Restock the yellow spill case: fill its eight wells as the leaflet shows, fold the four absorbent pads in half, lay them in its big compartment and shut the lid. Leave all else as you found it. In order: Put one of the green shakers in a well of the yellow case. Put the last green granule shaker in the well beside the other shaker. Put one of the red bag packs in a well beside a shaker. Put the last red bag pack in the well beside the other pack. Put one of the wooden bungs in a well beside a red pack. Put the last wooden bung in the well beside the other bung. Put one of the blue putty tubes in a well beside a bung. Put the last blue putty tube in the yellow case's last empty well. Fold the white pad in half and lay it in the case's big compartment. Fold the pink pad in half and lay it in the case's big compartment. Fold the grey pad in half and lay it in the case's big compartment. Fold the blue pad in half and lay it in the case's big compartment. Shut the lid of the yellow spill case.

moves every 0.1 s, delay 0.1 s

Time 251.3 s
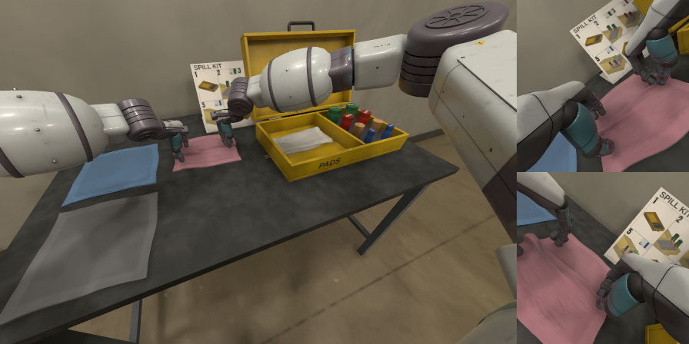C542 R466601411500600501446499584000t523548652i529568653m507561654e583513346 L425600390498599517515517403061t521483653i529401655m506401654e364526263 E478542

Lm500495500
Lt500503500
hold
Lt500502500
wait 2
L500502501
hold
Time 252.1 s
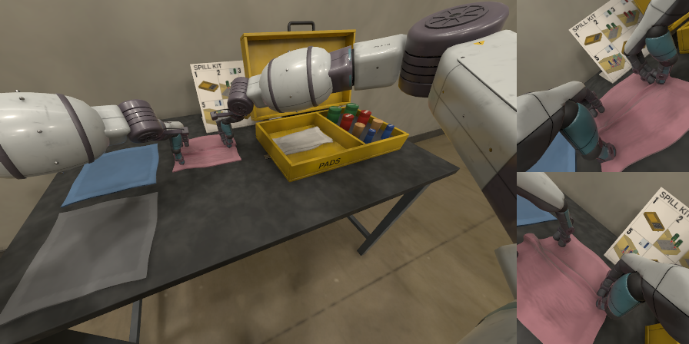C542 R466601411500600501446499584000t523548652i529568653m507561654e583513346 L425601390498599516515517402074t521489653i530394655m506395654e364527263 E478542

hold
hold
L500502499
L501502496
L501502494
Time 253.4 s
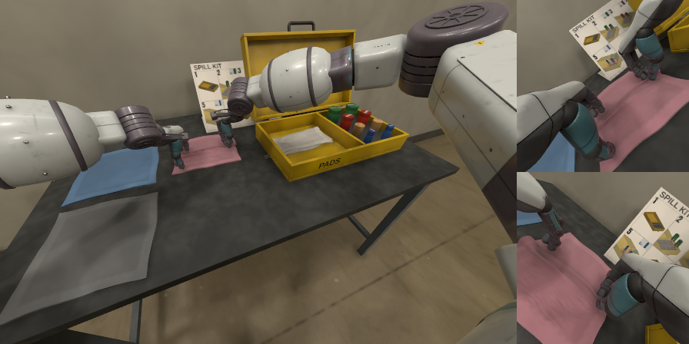C542 R466601411500600501446499584000t523548652i529568653m507561654e583513346 L427601383498599517515517402071t521486653i530394655m506395654e361528260 E478542

hold
Lt501509500
hold
Lt501509500
L500502498502500500500t501509500
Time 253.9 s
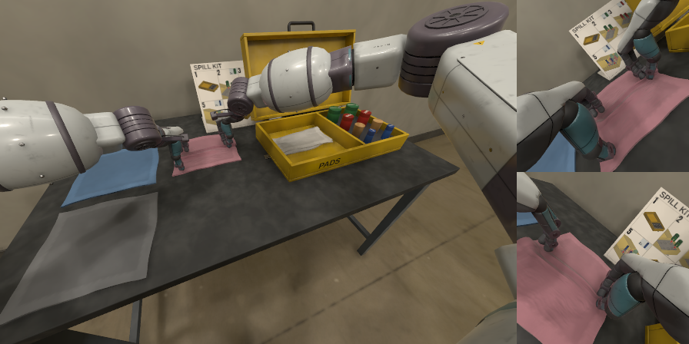C542 R466601411500600501446499584000t523548652i529568653m507561654e583513346 L428601382498599516515516402072t521488653i530394655m506395654e361528259 E478542

L501501495505500501500t501509499
L502501492506500501500t500509499
L502503491506500501500
L502504490504500500500
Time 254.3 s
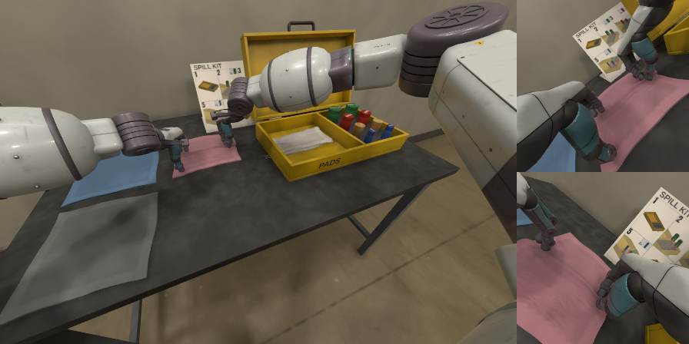C542 R466601411500600501446499584000t523548652i529568653m507561654e583513346 L428601380497597522514523404076t522491653i530394655m506395654e359529257 E478542

L503505490502500500500t500507500
L502506491
L503506491
L502505491
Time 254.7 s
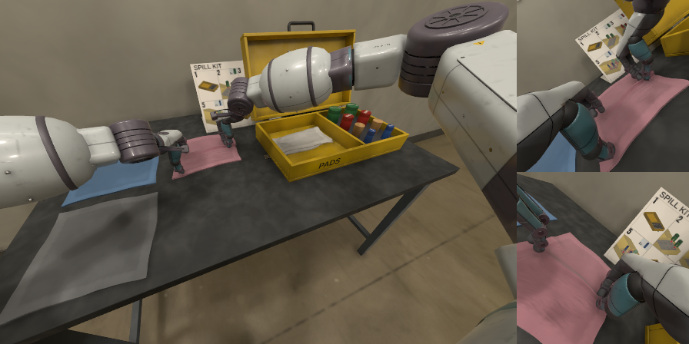C542 R466601411500600501446499584000t523548652i529568653m507561654e583513346 L429601377496597525514526404070t521486653i530394655m506395654e357531254 E478542

L502505493t501513500
L501505495t501514500
L501505497t501515500
hold
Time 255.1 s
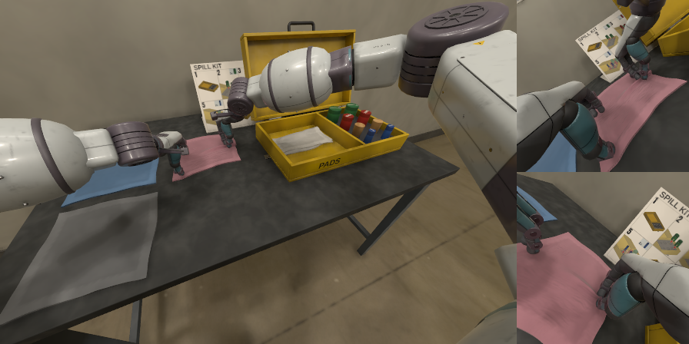C542 R466601411500600501446499584000t523548652i529568653m507561654e583513346 L430601374496597525514526404070t521486653i530394655m506395654e356532253 E478542

Lt501516499
Lt501516499
L500504499t501517499
L500502499
L500501500t501516499
L499501500
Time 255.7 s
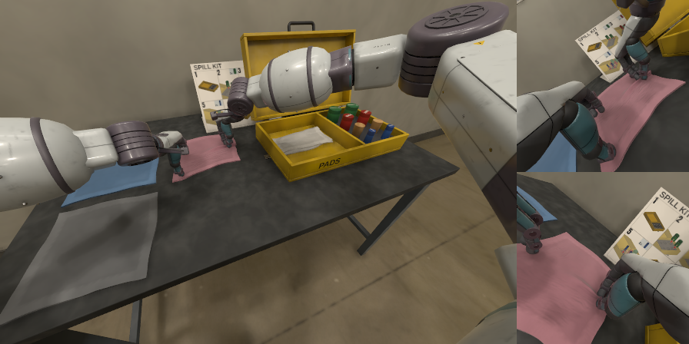C542 R466601411500600501446499584000t523548652i529568653m507561654e583513346 L430600374496597525514525404075t521491654i530394655m506395654e356531253 E478542

hold
Lt500507499
Lt500505499
L500500500t499500500i500503500m500503500
L499496502t499494500i500507500m500507500
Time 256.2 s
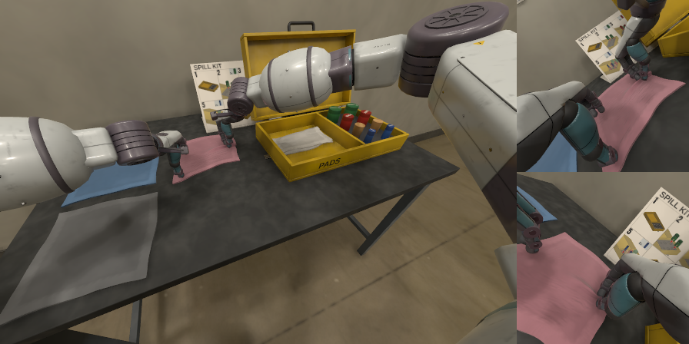C542 R466601411500600501446499584000t523548652i529568653m507561654e583513346 L430600374496597525514525404081t522496653i530394655m506395654e356531253 E478542

L498493506498500500500t499491500i500510500m500510500
L497495512495500499500t500488500i500511500m500511500
L497498517492500499500t500488500i500511500m500511500e511486515
L496502520490500499500t500488500i500511500m500511500e514487519
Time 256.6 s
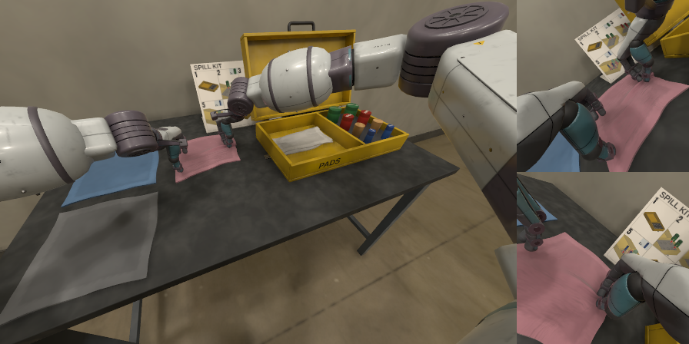C542 R466601411500600501446499584000t523548652i529568653m507561654e583513346 L429598377497598521514521403060t522486653i529406655m506406654e357529254 E478542

L496501522490500499500t500489500i500506500m500510500e515489520
L496502521490500498500t500490500i500506500m500505500e515491519
L496502520491499498500t500490500i500504500m500503500
L495503519492499499500t500499500
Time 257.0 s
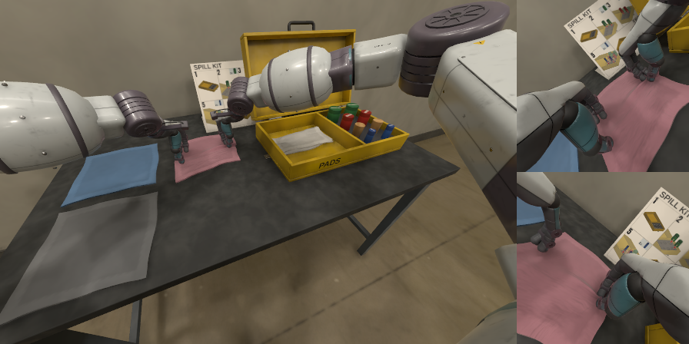C542 R466601411500600501446499584000t523548652i529567653m507561654e583513346 L428598385499600506515506401037t522473653i529415655m506417654e363525262 E478542

L497506515494500499500t501489498i500510498m500506499
L498507510t500499500i500501500m500501500
L498509505t500496500
L498509503t500493499i500502499m500501500
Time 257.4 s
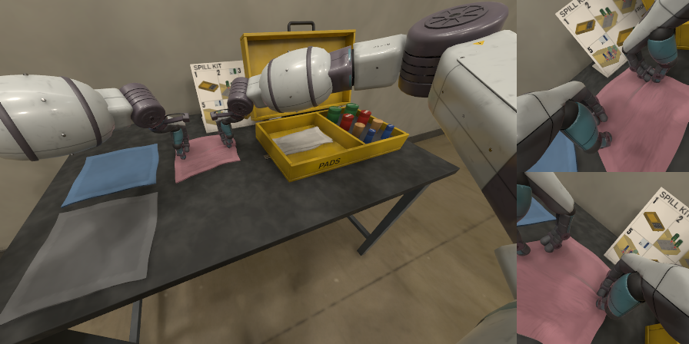C542 R466601411500600501446499584000t523548652i529567653m507561654e583513346 L427601390500600499515499401025t522466653i529421654m506420654e368525268 E478542

L499508502t499499500i500498500m500499500
L500506501
L501504501
hold
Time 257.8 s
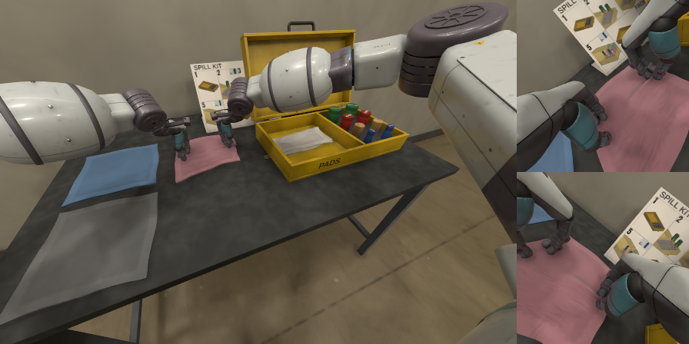C542 R466601411500600501446499584000t523548652i529567653m507561654e583513346 L426603390500600499515499401025t522465653i529419654m506419654e368527269 E478542

Lt500502501m500498501
Li501498501
Lt500502501
L500502500
L500503500m500498501
L499504501t500502500
L499504501499500500500
hold
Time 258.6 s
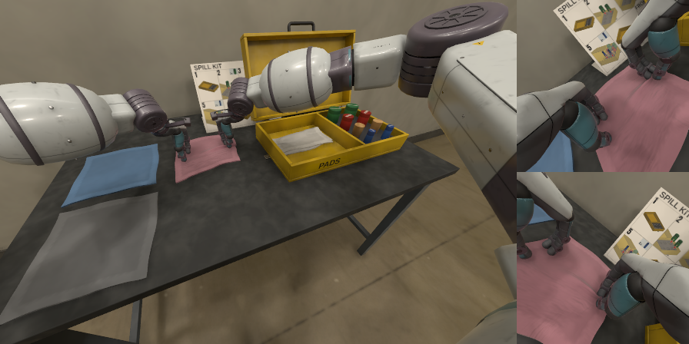C542 R466601411500600501446499584000t523548652i529568653m507561654e583513346 L426604390500600499515499401027t521466653i530418655m506418654e368527269 E478542

hold
Lt500502501i500498500m499497501
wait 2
Lt500503500
hold
Li499498500
Lm500497501
Lt500497500i500502500m500502500
Lt500495500i500504500m500505500
L500504501
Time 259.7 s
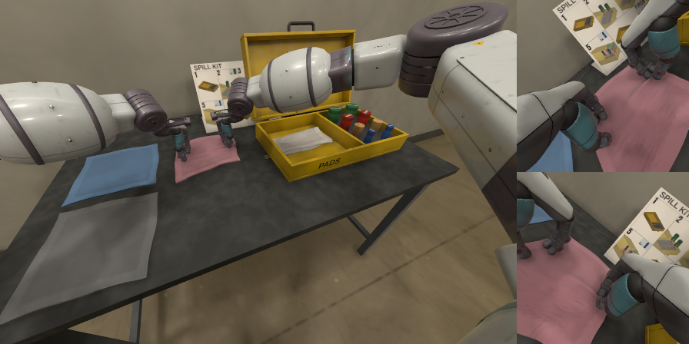C542 R466601411500600501446499584000t523548652i529567653m507561654e583513346 L426604390500600499515499401027t521466653i530418654m505418654e368527269 E478542

L500505500t500494500i500505500m500505500
Lt500494500i500505500m501506500
Li500506500m501501500
L500505500t500493499i500507499
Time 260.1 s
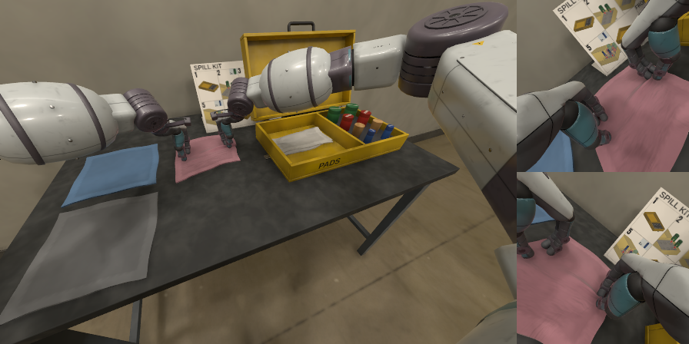C542 R466601411500600501446499584000t523548652i529567653m507561654e583513346 L426603391500600499515499401020t521462654i530421655m506422655e368527269 E478542

L500504500t500493499i500507499m500500499
Li500503499
L500505500t500495500
Lt500495500
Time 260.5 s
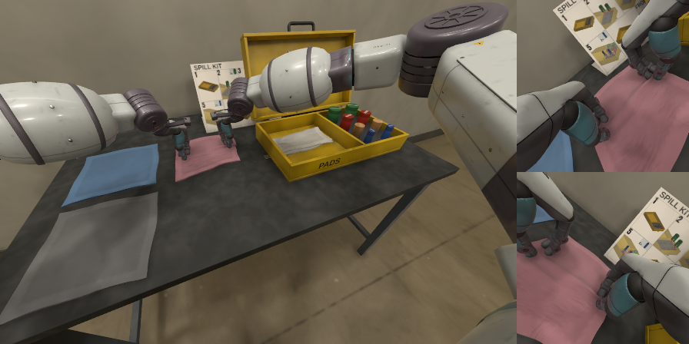C542 R466601411500600501446499584000t523548652i529567653m507561654e583513346 L426603390500600499515499401013t521457653i530425655m506421655e368527269 E478542

L500504500t500495500
Lt500493499i500501500
Lt500495498i500503499m500502499
Lt501492497i500505499m500503499
Lt501489497i500508498m500505499
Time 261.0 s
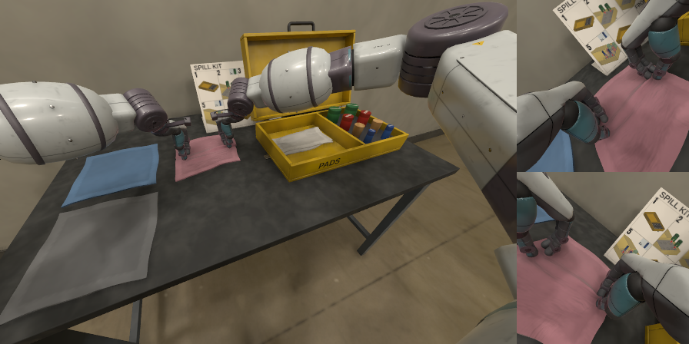C542 R466601411500600501446499584000t523548652i529567653m507561654e583513346 L426603390500600499515499401010t521453654i530425655m506421654e368527269 E478542

Lt501491497
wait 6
L500505500
hold
L500504499
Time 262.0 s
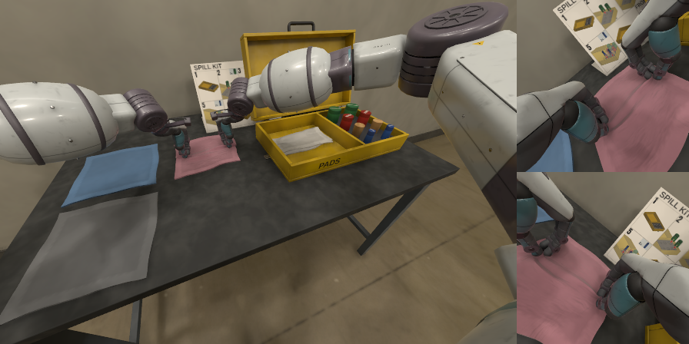C542 R466601411500600501446499584000t523548652i529567653m507561654e583513346 L426604391500600499515499401001t522447651i530427654m506425654e368527269 E478542

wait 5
L500505500
hold
L500504500
hold
hold
R500503501 L500503500t500499500i500503499m500499500
R500500501 L500501500t499509502i500496500m500494501
R500498500 L500498500500500500500t499522502i500486500m500487501
R500495500 L500494500t499526502i500483501m500485501
R500492500 L500492500t500524500i500483500m500487500
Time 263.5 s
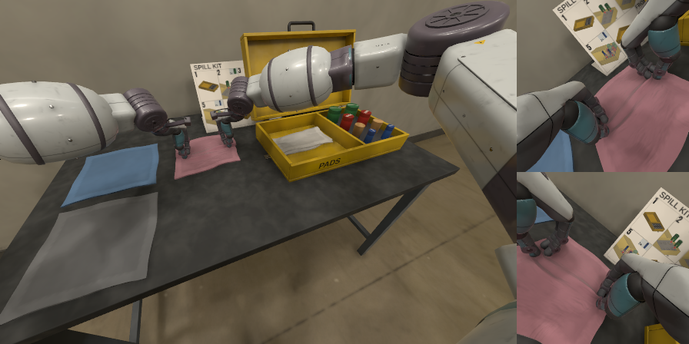C542 R466601411500600501446499584000t523548652i529567653m507561654e583513346 L427603390500600499515499401012t522454653i530424654m506420654e368527269 E478542

R500491500t503530487 L500490500501500500500t500513500i500493500m500494500
R500491500 L500491500t500504500m500499500
R499491500 L499491500t500499500i500501500
R499489500i500483493 L499491500
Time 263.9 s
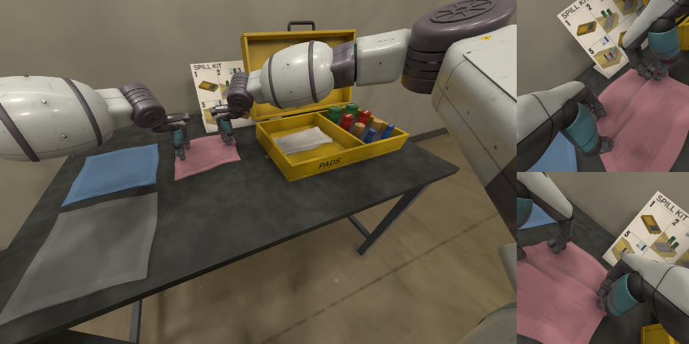C542 R466598411500600501446499584000t523548652i529568653m507561654e583511345 L427599390500600500515500401048t521477653i530409654m506408654e368526268 E478542

R499488499 L499490500
R500486499 L499490500
R499486499 L499490500e501492500
R499486499 L499490500
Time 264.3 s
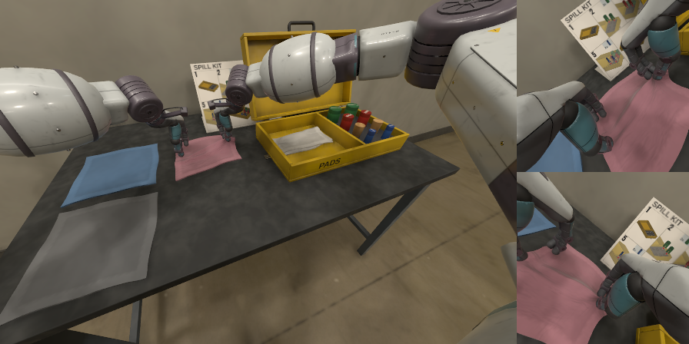C542 R466593411500600501446499584000t522548652i529567653m507561654e584509344 L426595390500600500515500401045t521475653i530409654m506409655e368524267 E478542

R499487499 L500490500
R499489499 L500492500
R499491500 L500494500
hold
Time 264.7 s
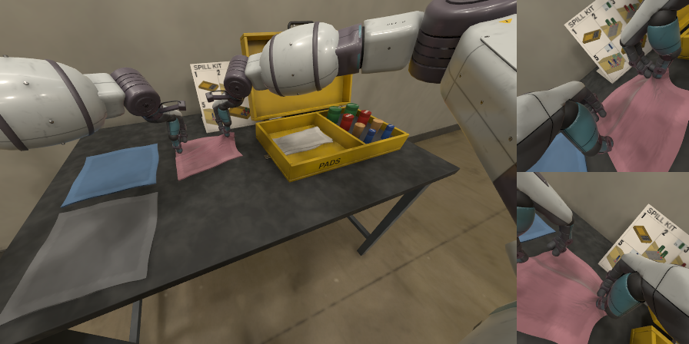C542 R466587410500600501446499584000t522548652i529567653m507561654e584506344 L426591390500600500515500401045t521475653i530409654m506409655e368522267 E478542

R500498500
hold
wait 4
L500499500
hold
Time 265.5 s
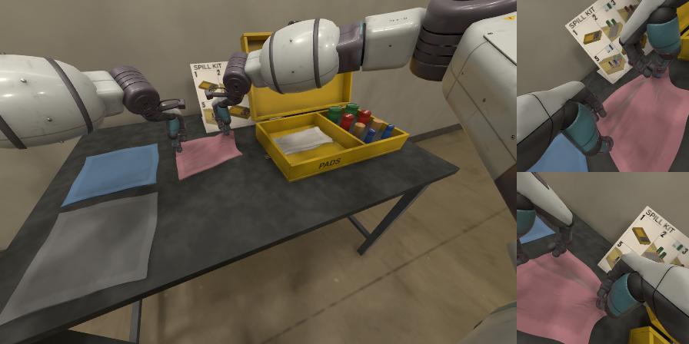C542 R466586410500600501446499584000t522548652i529567653m507561654e584505344 L426591390500600500515500401045t521475653i530409654m506409655e368521267 E478542

hold
hold
L500505499t500498500i500501500m500502500
L501510499500499500500m500501500
L501515499501498501500t500491498i500506499m500503499
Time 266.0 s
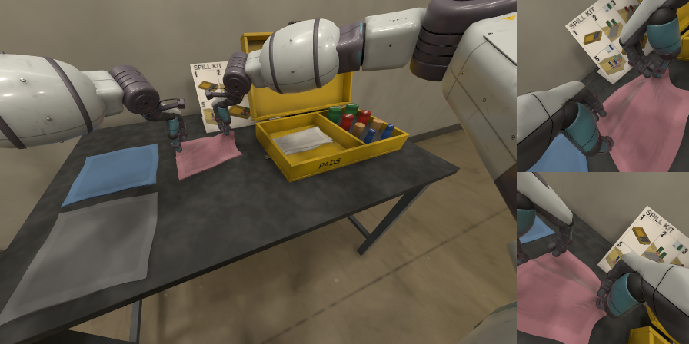C542 R465586410500600501446499584000t522548652i529567653m507561654e584505344 L426591390500600500515500401044t521474653i530409654m506410655e368522267 E478542

L501517499501497501500t500499500i500502500m500501500
L501517499t500495500i500503500m500502500e501505502
L502516499500498500500t500503501i500499501m500500501e502504503
L501514499
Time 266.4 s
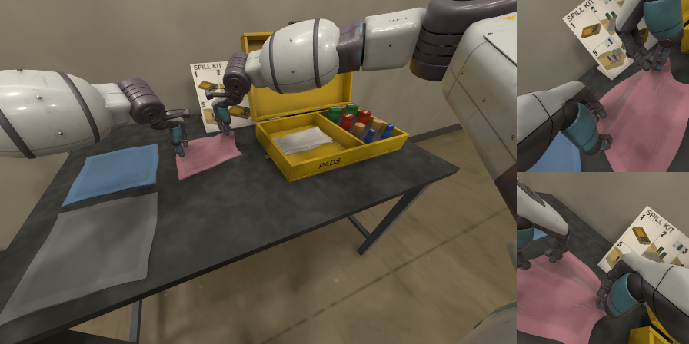C542 R466586410500600501446499584000t522548652i529567653m507561654e584505343 L426598390499600501519501402037t521470653i530413654m506412654e368524268 E478542

L501512500
L500508500
L500505500
L500503500
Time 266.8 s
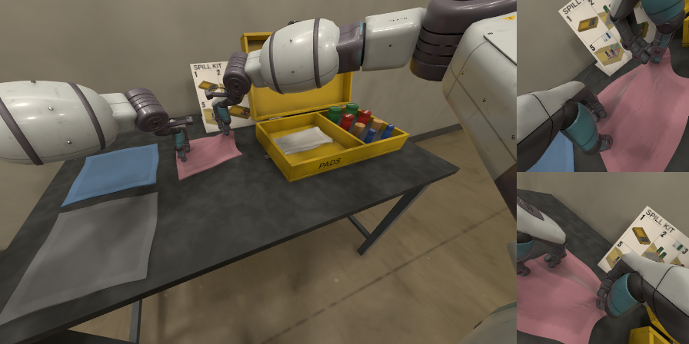C542 R466586410500600501446499584000t522548652i529567653m507561654e584505343 L427603390499600501520501402039t521472653i530412655m506412655e368527268 E478542

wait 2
Lm500500499
L500502500
L500503500
L500503500
L500504500i500499499
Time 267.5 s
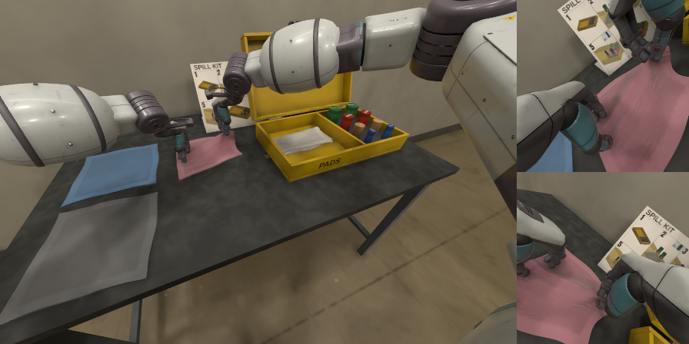C542 R465586410500600501446499584000t522548652i529567653m507561654e584505344 L427603390499600501520501402039t521472653i530412655m506412654e368527268 E478542

Lt500501500
L500504500
Lm500500501
L500505500i500498500
Lt500496499i500501500m500501500
Lt501492499i500503500m500502499
Lt501491499i500504500
hold
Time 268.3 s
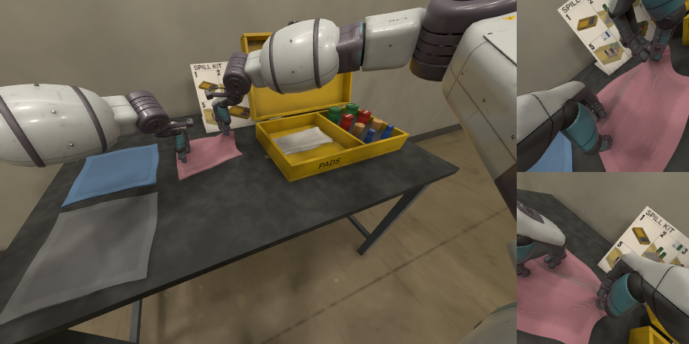C542 R465586410500600501446499584000t522548652i529567653m507561654e584505344 L427604390499600501520501402039t521471653i530412654m506412654e368528269 E478542

Lt501491499i500505500m500502500
Lt502482496i500511498m500506499
Lt503471491i500519495m500510497
Lt503470490i500521494m500512497
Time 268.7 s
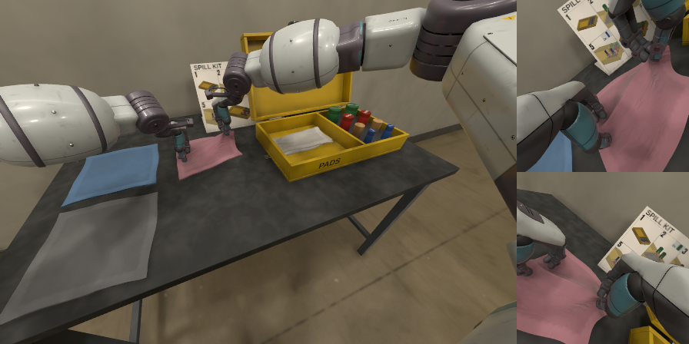C542 R465586410500600501446499584000t522548652i529567653m507561654e584505344 L427604390499600501520501402029t522464652i530415654m506414654e368528269 E478542

Lt502479492i500516495m501510497
L500503499i500513497m501507499
L500504499t501485494i499514496m500506499
Li499515495m500505499
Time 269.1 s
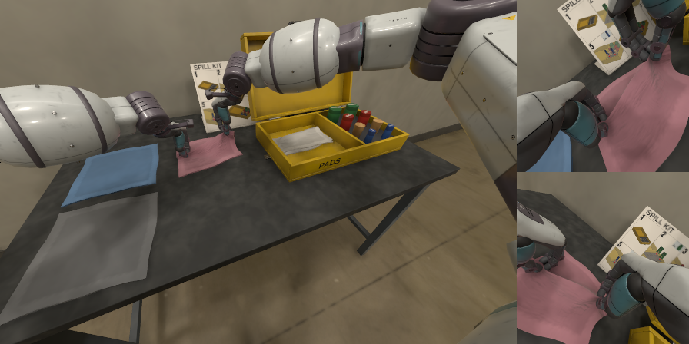C542 R465586410500600501446499584000t522548652i529567653m507561654e584505344 L427604390499600501520501402000t524446648i530425652m506425651e368528268 E478542

L500505500t501483493i499517494m500506499
Lt502482493m500506499
L500506499i500518494
Lt502481492m500506498
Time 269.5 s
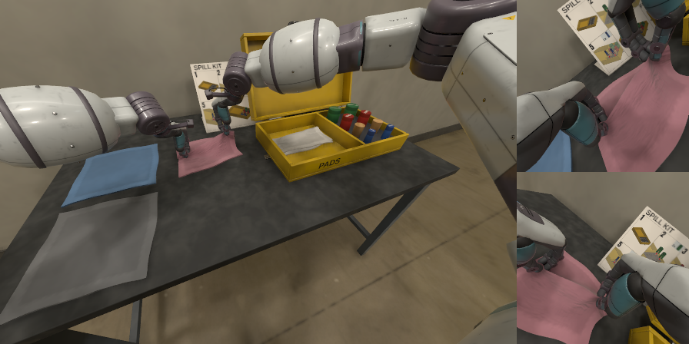C542 R465586410500600501446499584000t522548652i529567653m507561654e584505344 L427604390500600502520502402000t523446648i529426653m506429652e368528269 E478542

L499506500t502480491i500519493
Li500520493m501506498
hold
L500505500m500506498
Lt502479491i499520493m500507498
Lt502478490i499520492
Li499521492
Lt502477490m500507497
hold
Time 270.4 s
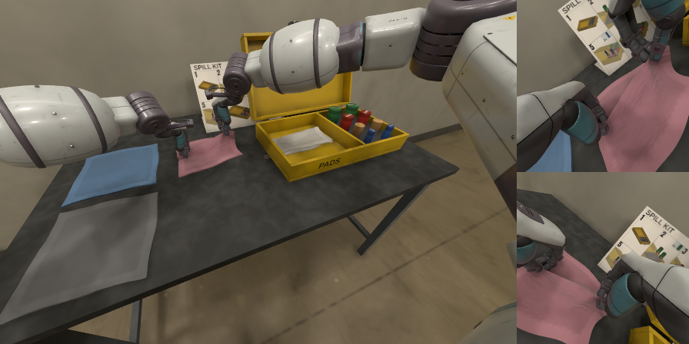C542 R465586410500600501446499584000t522548652i529567653m507561654e584505344 L427604390500600502520502402000t523446649i529427654m506431652e368528269 E478542

hold
Lt502476489i501522491m501507497
hold
Li500522491
hold
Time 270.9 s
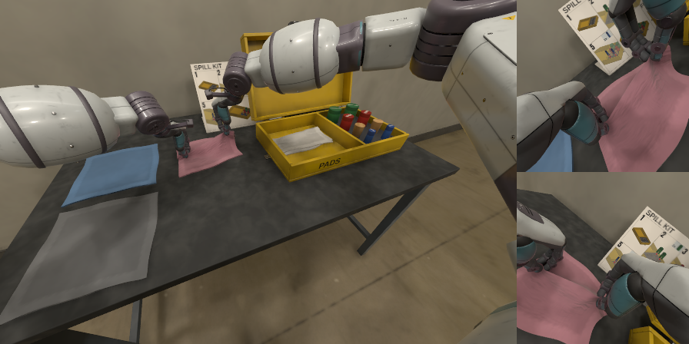C542 R465586410500600501446499584000t522548652i529567653m507561654e584505344 L426604390499600502520502402000t524446650i531427654m506432652e368528269 E478542

Lt501476489m500507497
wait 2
L500504500
L500503500
R501500501 L500500500
